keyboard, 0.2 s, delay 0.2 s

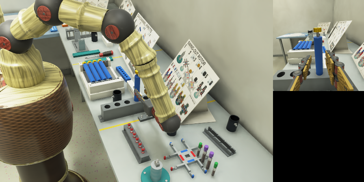R 45 720 992, -37 14 92, 93 0 37, 41. Base. Camera 886, 2 59 81, 100 -3 0

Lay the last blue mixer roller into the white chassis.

> a5 f1 w12
